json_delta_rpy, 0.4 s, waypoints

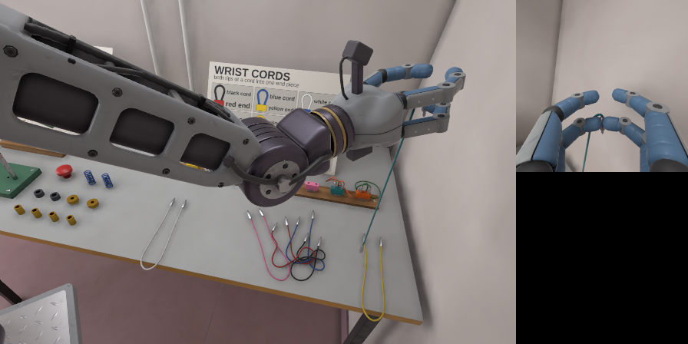R 979 -59 453, 99 -3 15, -6 -97 22, 18, tips 18 -11 142, 18 23 145, -18 9 130, -18 -9 130. Camera 601 -259 622, 38 63 -67, 87 -49 3

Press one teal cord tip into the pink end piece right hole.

{"arm": {"position": {"x": 26.5, "y": -31.6, "z": -0.6}, "rotation": {"roll": 9.1, "pitch": -5.0, "yaw": -0.8}, "index": {"index_x": 0.0, "index_y": 0.3, "index_z": 0.1}, "middle": {"middle_x": 0.0, "middle_y": -25.8, "middle_z": -20.0}, "ring": {"ring_x": 0.0, "ring_y": 25.9, "ring_z": -20.9}}}
